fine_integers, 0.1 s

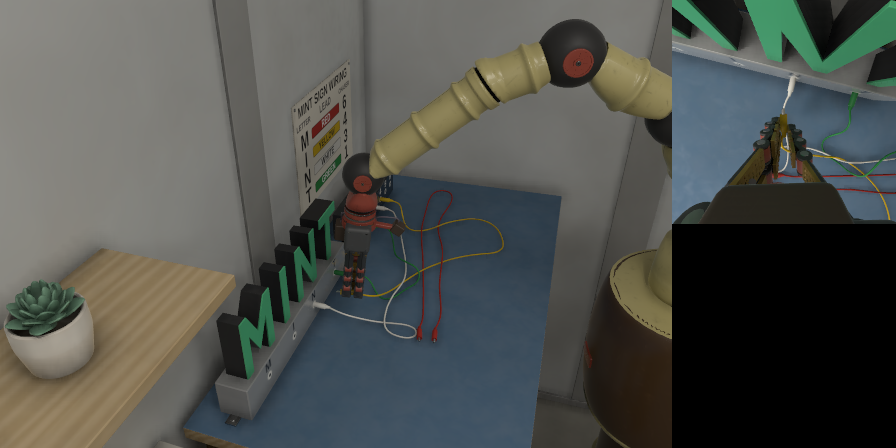R 723 31 111, 10 -1 -99, 6 -100 2, 10. Base. Camera 571 1056 909, 15 -84 -52, -99 -15 -4
72314,3149,11080,31221,966,1629,1040,0,0,0

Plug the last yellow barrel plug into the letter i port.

73305,8258,10237,31280,-605,1642,0,20,-4,3
